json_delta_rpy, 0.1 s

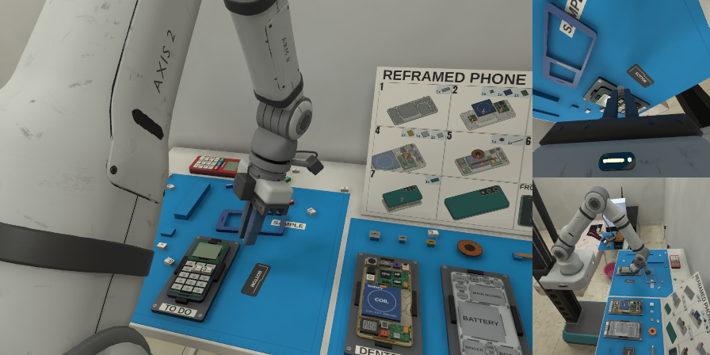R 488 41 62, -26 26 -93, -71 -71 0, 11. Camera 0 -168 518, 80 27 -54, 29 -96 -6

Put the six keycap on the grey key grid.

{"arm": {"position": {"x": -10.4, "y": 8.2, "z": -0.1}, "rotation": {"roll": 0.0, "pitch": -0.2, "yaw": -9.1}, "grip": 0.08}}
